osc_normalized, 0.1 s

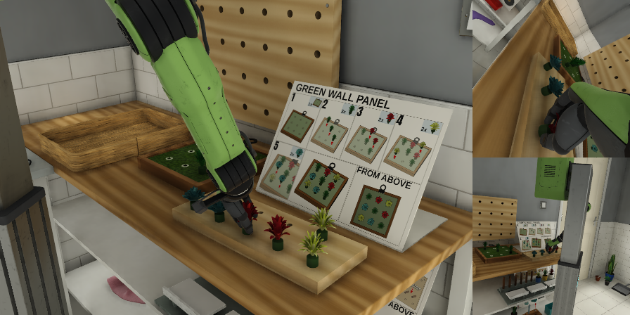R 129 -446 51, 25 -31 -92, 84 55 4, 15, tips 16 29 124, 22 60 125, 4 58 126, -13 60 122. Base. Camera -747 -639 549, 91 21 -36, 21 -98 -4

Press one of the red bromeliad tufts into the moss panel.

[-0.001, -0.002, 0.063, -0.001, -0.001, 0.079, 0.99, -0.004, 0.006, -0.001, 0.000, 0.000, 0.000, 0.000, 0.000, 0.000, 0.000, 0.000, 0.000, 0.000, 0.000, 0.000]
